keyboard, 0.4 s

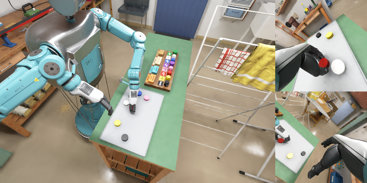R -143 490 307, 0 100 0, 95 0 -32, 96, tips 15 -12 123, 21 106 124, 4 106 125. L -2 777 493, 0 100 0, -7 0 100, 31, tips 15 -24 124, 24 -71 126, 6 -69 126. Base. Camera 797, 3 78 63, 100 -4 0

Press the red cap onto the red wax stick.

L> r4 x16 thumb 1 -11 -7 index -1 7 -3 middle -1 7 -4
